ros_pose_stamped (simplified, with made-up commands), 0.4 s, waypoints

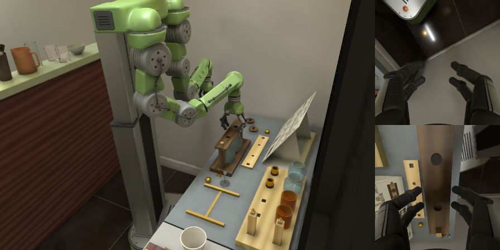R 364 106 138, 0 0 -100, -95 30 0, 59, tips 19 -38 146, 18 37 146, -18 37 146, -18 -37 146. L 169 529 64, 0 0 -100, -68 74 0, 51, tips 19 34 146, 18 -34 146, -18 -34 146, -18 33 146. Base. Camera 410 -1109 878, -20 84 -51, 98 19 -6
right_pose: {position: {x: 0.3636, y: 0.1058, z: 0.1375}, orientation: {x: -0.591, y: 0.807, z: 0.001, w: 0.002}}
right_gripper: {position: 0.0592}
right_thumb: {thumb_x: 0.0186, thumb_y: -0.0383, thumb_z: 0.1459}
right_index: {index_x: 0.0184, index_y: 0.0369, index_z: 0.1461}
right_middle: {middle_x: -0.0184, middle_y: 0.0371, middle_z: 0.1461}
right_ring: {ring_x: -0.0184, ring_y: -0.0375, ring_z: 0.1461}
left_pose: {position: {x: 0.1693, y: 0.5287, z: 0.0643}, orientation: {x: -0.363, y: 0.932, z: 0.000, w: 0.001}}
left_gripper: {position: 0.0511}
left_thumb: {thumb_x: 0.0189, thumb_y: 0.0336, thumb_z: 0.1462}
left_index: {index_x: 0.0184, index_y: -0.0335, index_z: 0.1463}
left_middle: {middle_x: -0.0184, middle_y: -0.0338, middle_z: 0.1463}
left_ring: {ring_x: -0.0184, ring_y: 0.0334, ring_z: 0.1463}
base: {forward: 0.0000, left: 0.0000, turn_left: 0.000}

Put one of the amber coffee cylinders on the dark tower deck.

right_pose: {position: {x: 0.3885, y: 0.0651, z: 0.1510}, orientation: {x: -0.590, y: 0.807, z: 0.001, w: 0.001}}
right_gripper: {position: 0.0621}
right_thumb: {thumb_x: 0.0186, thumb_y: -0.0390, thumb_z: 0.1469}
right_index: {index_x: 0.0184, index_y: 0.0393, index_z: 0.1471}
right_middle: {middle_x: -0.0184, middle_y: 0.0394, middle_z: 0.1470}
right_ring: {ring_x: -0.0184, ring_y: -0.0389, ring_z: 0.1471}
left_pose: {position: {x: 0.1692, y: 0.5288, z: 0.0642}, orientation: {x: -0.363, y: 0.932, z: 0.000, w: 0.001}}
left_gripper: {position: 0.0513}
left_thumb: {thumb_x: 0.0189, thumb_y: 0.0333, thumb_z: 0.1461}
left_index: {index_x: 0.0184, index_y: -0.0334, index_z: 0.1464}
left_middle: {middle_x: -0.0184, middle_y: -0.0338, middle_z: 0.1464}
left_ring: {ring_x: -0.0184, ring_y: 0.0336, ring_z: 0.1464}
base: {forward: 0.0001, left: 0.0000, turn_left: 0.000}
